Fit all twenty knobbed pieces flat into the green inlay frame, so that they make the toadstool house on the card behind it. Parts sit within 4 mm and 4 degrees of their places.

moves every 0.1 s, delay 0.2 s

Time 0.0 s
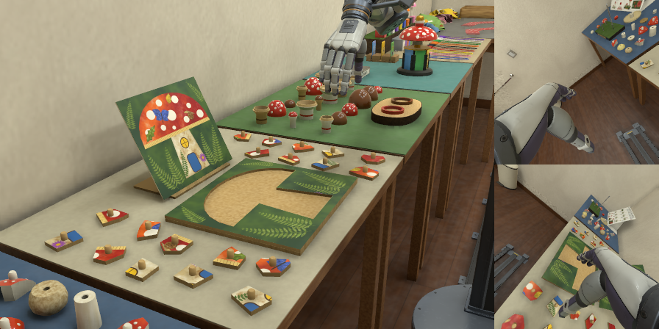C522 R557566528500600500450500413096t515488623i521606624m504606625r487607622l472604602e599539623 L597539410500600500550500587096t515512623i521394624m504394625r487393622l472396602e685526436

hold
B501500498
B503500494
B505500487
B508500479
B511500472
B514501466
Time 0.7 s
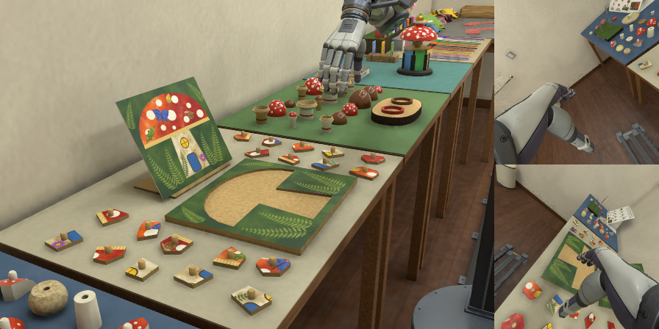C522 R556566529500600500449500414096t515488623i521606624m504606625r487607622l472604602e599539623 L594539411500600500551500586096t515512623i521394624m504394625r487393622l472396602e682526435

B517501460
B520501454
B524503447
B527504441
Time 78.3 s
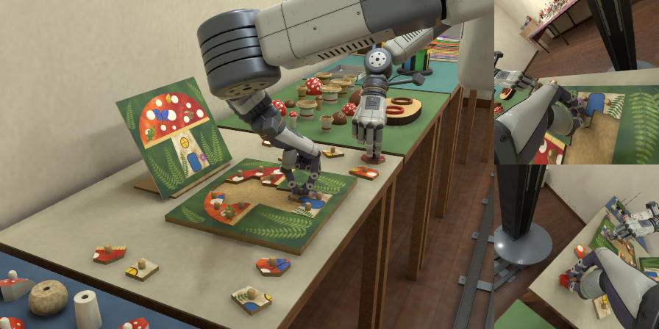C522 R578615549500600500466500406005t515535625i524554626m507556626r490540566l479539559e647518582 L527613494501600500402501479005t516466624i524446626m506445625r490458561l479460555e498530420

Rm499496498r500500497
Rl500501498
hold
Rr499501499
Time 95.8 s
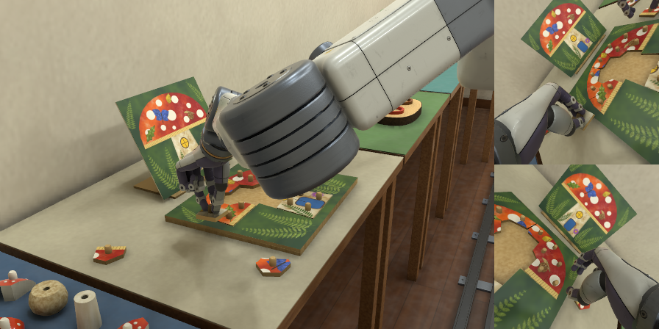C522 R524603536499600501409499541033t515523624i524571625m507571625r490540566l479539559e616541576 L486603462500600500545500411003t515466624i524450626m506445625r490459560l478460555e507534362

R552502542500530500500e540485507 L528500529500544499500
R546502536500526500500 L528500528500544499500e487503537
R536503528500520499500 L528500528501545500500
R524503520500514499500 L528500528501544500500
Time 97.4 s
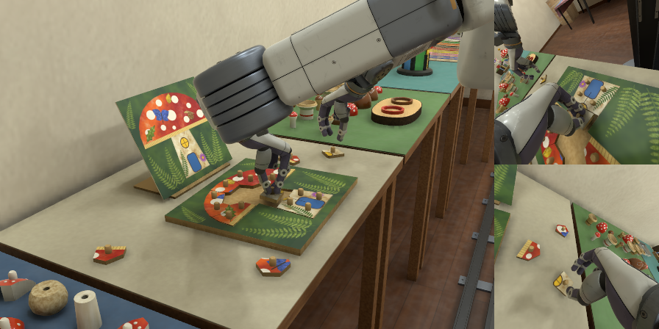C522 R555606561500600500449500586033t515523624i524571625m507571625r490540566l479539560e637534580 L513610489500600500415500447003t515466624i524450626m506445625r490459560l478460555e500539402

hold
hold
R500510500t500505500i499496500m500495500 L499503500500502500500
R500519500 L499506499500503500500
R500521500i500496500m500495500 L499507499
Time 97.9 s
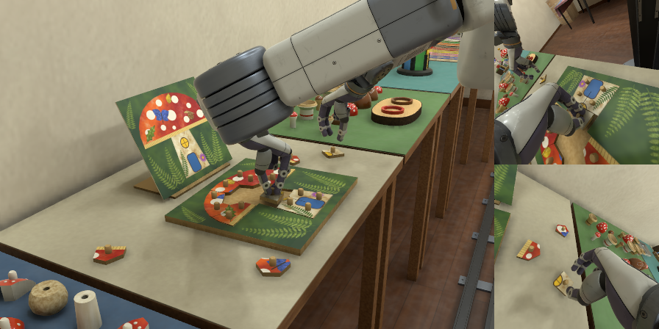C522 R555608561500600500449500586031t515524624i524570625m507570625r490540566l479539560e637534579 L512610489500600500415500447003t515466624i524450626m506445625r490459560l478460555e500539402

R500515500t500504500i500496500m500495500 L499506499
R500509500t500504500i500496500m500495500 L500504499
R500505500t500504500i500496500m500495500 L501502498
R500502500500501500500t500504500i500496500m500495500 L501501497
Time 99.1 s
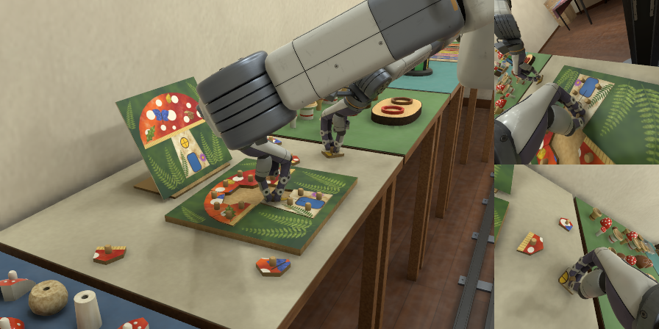C522 R555615561500600500450500587005t515535625i524557626m507553626r490540566l479539560e636538578 L513613487500600500415500448003t515466624i524451625m506445625r490459560l478460555e501540402

Rr500500497l500500497
Rt500506499r500500497
Rl500501498
hold
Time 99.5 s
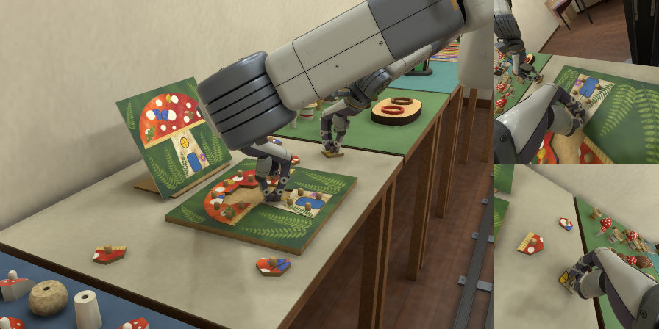C522 R555615561500600500450500587004t515536624i524557626m507553626r490540563l478539557e636538578 L513613487500600500415500448003t515466624i524451625m506445625r490459560l478460555e501540401

R500497500r500501498 Lt500497500m500502500
R500492500 Lt500501500i500501500m500501500
R497485496500498500500 Lt500502500i500497500m500498500
R493480488500495501500 Lt500504499i501493501m500496499
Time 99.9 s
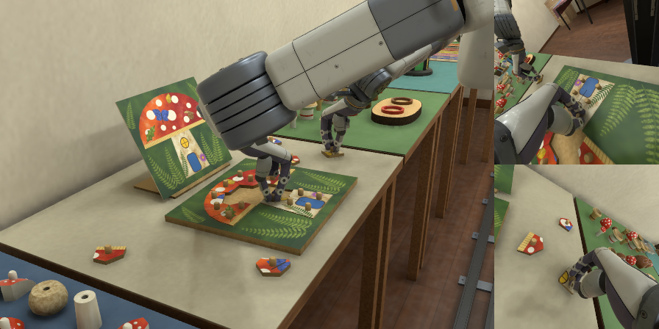C522 R555614561500600500450500587004t515536625i524558626m507553626r490541561l478540555e636537578 L513613487500600500415500448003t515466625i524451625m506445626r490459560l478460555e501540401

R486478477499491502500 L500498500t500510500i501485500m500489499r500500501l500500501
R479481464498486502500e484505500 L499492500t500512500i501478501m500484499r500500502l500501502
R472486453498482503500e476512497 L499486496500499500500t500507500i500483499m500488500r500500503l500501503
R467492446498478504500e470517493 L499483487500498500500i499490499m500495500
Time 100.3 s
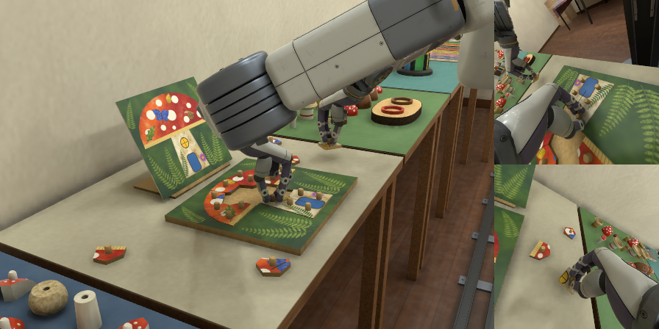C522 R551606555498600499443500582004t515536625i524558626m507553626r490541560l478540555e635536579 L513613487500600500415500448017t514473624i525443627m506437625r490459561l478460556e500540401

R465496441498477504500e467521489 L498483475500496500500r500500502
R464498440498476505500e465521487 L498485461500493500500r499500502l501500501
R465500440498477505500e464520485 L497489449500491500500
R464500440498477506500t501505499i499496499e463519483 L497493439500490500500
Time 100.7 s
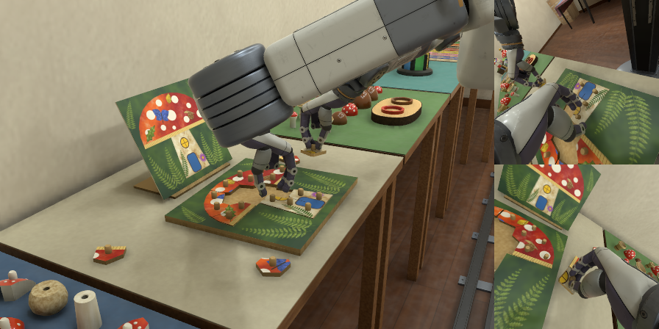C522 R536603529494600495418498557004t515536625i524558626m507553626r490541560l478540555e620545575 L512605478500600500418500443033t514477624i524429625m506429625r490459564l478461559e499536390

R466500443498478506500e464516482 L497497434500489499500r500501501l500500501
R471502451499480505500e469512483 L497499434500489499500
R478504462500485504500e476509485 L497500439500490500500
R485507474500490503500 L497501447500491500500
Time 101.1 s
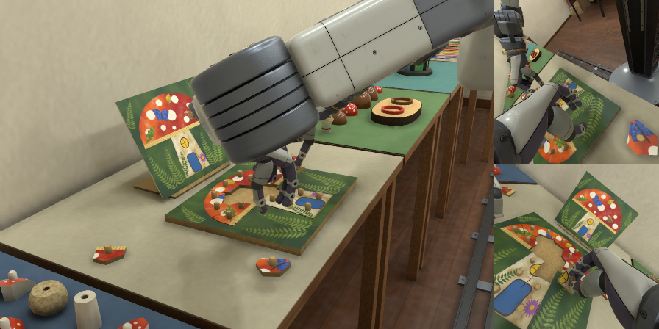C522 R523603509489599490406493533004t516536625i524557626m507553626r490541560l478540555e609551569 L511603456500600500426500433033t514477624i524429625m506429625r490460566l479461559e503531369

R491509485499494502500 L498502457500492500500
R496510494499497501500 L498503471500495500500
R499509498 L499504483499497500500
R500507500 L499504493
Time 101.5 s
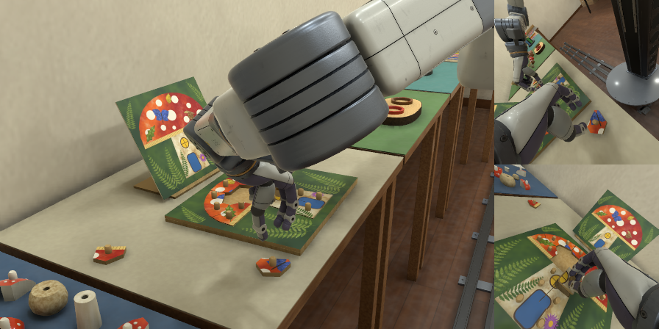C522 R518606499487599489403490520004t516536625i524557626m507553626r490541560l478540555e601554564 L510604435500600501435500424033t514477624i524429625m506429625r490460566l479461560e513525349

R500505500 L500505497
R500503501 L500505499
L500505500
hold
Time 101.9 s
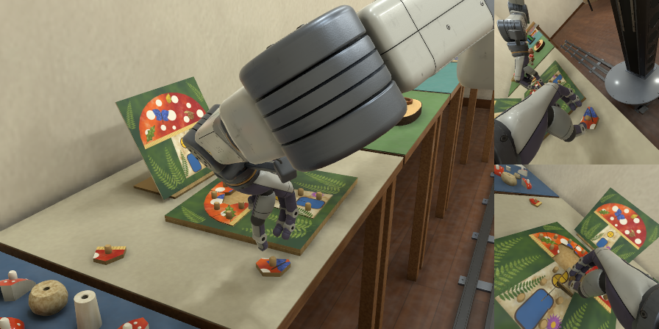C522 R517609498487598488403489520004t516536625i524557626m507553626r490541560l478540555e601555563 L510606432500600500436500423033t514477624i524429625m506429625r490460566l479461560e515524346

R500500500
L500500500
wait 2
R500503500499498501500 L500510500t501496500i500505500m501504500
R500505501498497502500 L501518500
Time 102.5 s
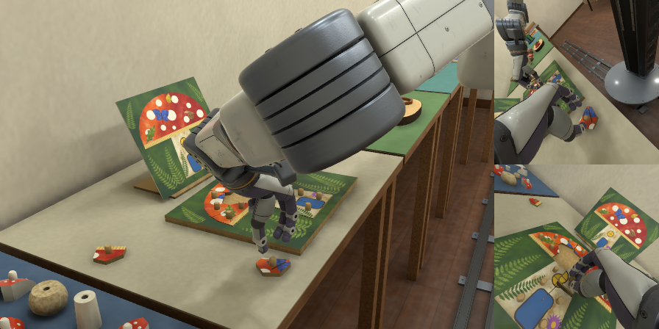C522 R517609498487598488403489520004t516536625i524557626m507553626r490541560l478540555e602555563 L510607432500600500436500423033t514477624i524429625m506429625r490460566l479461560e515524346

R500506502 L501520500m500504500
R500504501 L500516500501500500500t500497500i500505500m500504500
R501502501 L500510500t500497500i500505500m500504500
R502501502500500499500 L500506500i500505500m500504500
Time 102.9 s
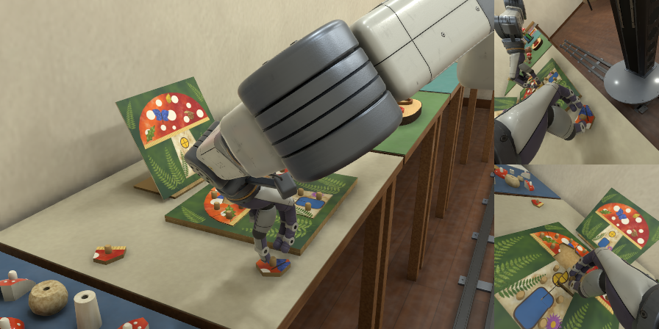C522 R517611499486598486402488517004t516536625i524557626m507553626r490541560l478540555e603555564 L510613432500600500436500423025t515474624i524434625m506433625r490460566l479461560e515527348

R501502501503500497500 Lt500497500i500505500m500504500
R500503500505500494500 Lt500497500i500505500m500504500
R498503498507500492500 Lt500497500i500505500m500504500
R497503498507500492500 Lt500496500i500505500m500504500
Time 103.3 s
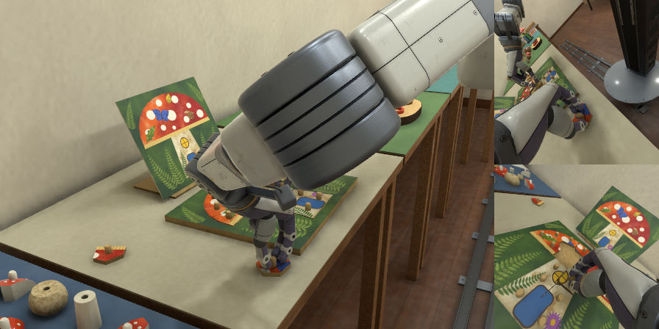C522 R518612499488599488402490517004t516536625i524557626m507553626r490541560l478540555e601555563 L510615432500600500436500423016t515471624i524441625m506438625r490460566l479461560e515528348

R498502497506500494500 Li500505500m500504500
R500502498504500496500 Lt500496500i500505500m500505500
Lt500496500m500505500
R500501499500501499500e496498500 Lt499500500i500502500m500501500
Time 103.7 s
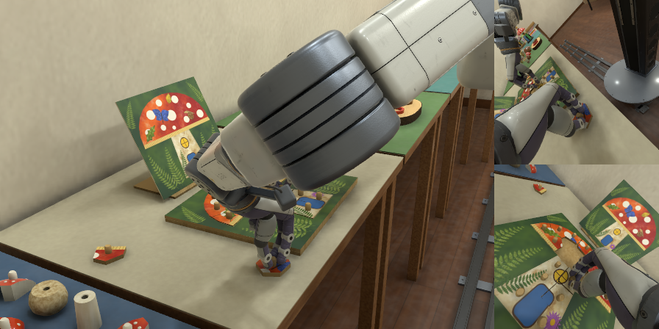C522 R517613499497600496401498517004t516536625i524557626m507553626r490541560l478540555e596555561 L510615432500600501436500423008t515467624i524446626m506443625r490460566l479461560e515528348

R500501499500501500500 Lt500496499i499502499m500501499r500500499l500500499
Lr500500497l501500497
Lt501493499i499503499m500503499
Lr500500497
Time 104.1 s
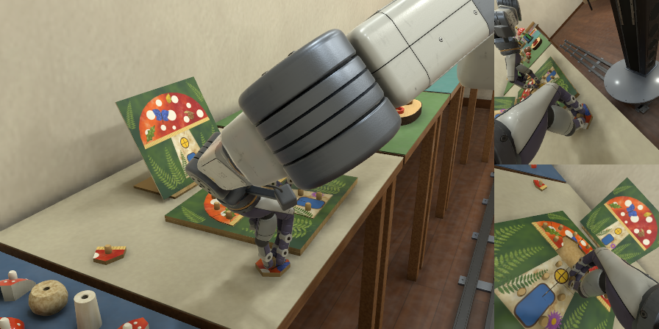C522 R518613498499600498402499518004t516536625i524557626m507553626r490541560l478540555e594555561 L510615432500600501436500423005t515467624i524448626m507444625r490460565l478461559e515528348

Lt500495499r500499498l500499498
Rt500503499i500498499m500499500 L500497500m499504498r500499498
Rt500499500i500499500m500499500 L500492500e498493499
Rt500498500i500502500m500502500 L498486504500497500500
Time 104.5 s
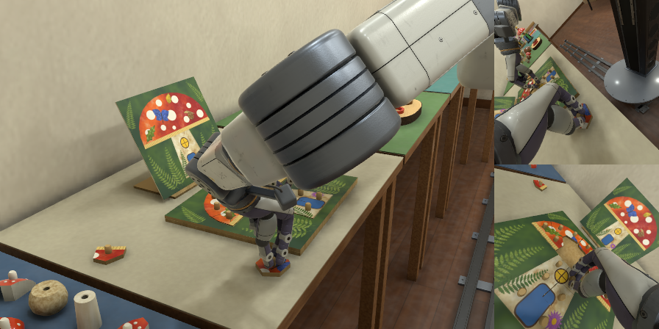C522 R518613498499600498402499517004t516536625i524557626m507553626r490541560l478540555e594555561 L510615432500600501436500423004t515466625i524449626m507444626r490460562l479461557e515528348

Rt500496500i500505500m500505500 L496480511500491499500
R500497500t500491500i500511500m500513500r500500501l500500501 L493478522501482498500
R500491500t500488499i500514499m500518499r500500502l500500502 L490480534502473498500
R500487504500499500500i500509499m500513499 L488487541502468497500
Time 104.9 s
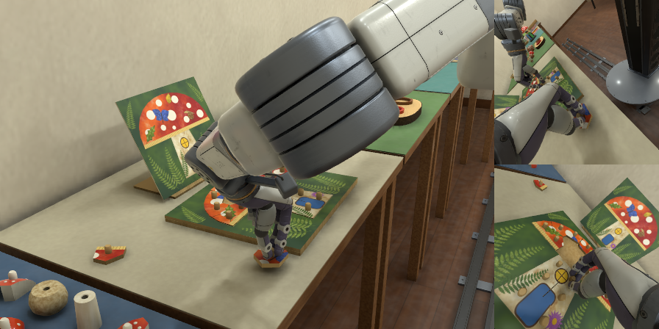C522 R518613498499600498402499517010t515533625i524561626m507556626r490541560l478540555e594555560 L509609435501600501442501418004t515466625i524449626m506445625r490459561l479460556e514525348

R501486510500497500500r500500502l500500502 L487492544502466497500
R502486515500495500500t500499500r500500502 L487496543502466497500
R504487523500491500500i500499500r500500502 L488497544502465496500e496523519
R506489532501488500500r500500502l501500501 L487499545502465496500e504540521
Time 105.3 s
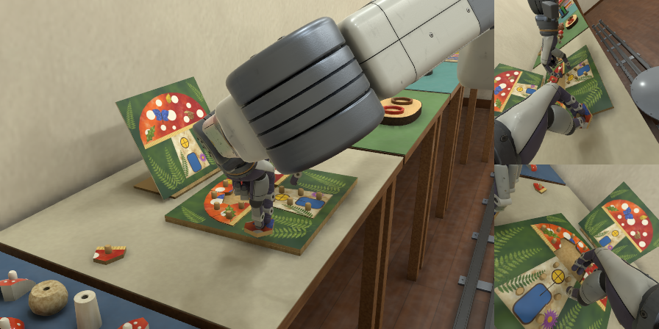C522 R518608501499600498401499515034t515523624i524571625m507571625r490541563l478540558e596551564 L504604451504600504483504402004t515466625i524449626m506445625r490459561l479460556e511527353

R507491541501485500500 L486500547501463495500e510552527
R508493550501481500500r500499501 L483501551501459495500e510554539
R509496560500477499500r500499501l500499501 L482501553500456494500
R511498565500475499500 L484502550500459494500
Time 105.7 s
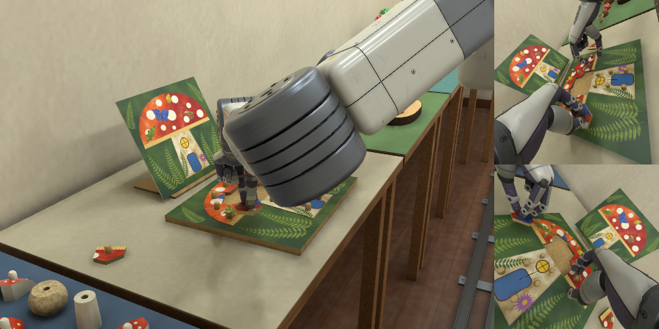C522 R520604511499600499400499500033t515523624i524571625m507571625r490541565l479540559e602543572 L500603467507599508525506403004t515466625i524449626m506445625r490459561l479460556e512540360

R510499563500476500500e521453520 L487504542500466495500
R509500555501480500500e511461513 L491507529499476497500
R506500545501483500500e507472508 L494509517499485498500
R504502531500488500500 L496510508499492499500
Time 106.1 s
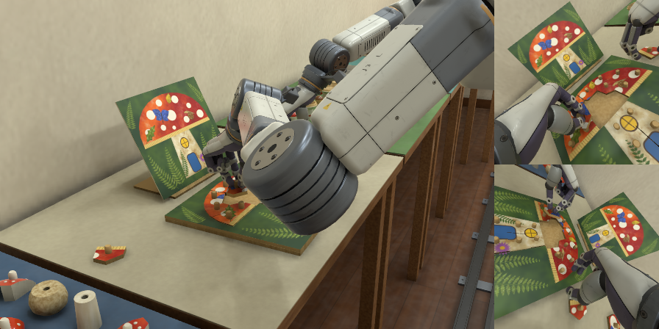C522 R525603539500600499407500464033t515523624i524570625m507571625r490540566l478539560e615521584 L493604489510599514575501433004t515466625i524449626m506445625r490459561l479460556e515559384

R503503520500492500500 L498510503500496500500
R503505510500495500500 L500508501
R502505504 L501506500
R500505501 L500504500
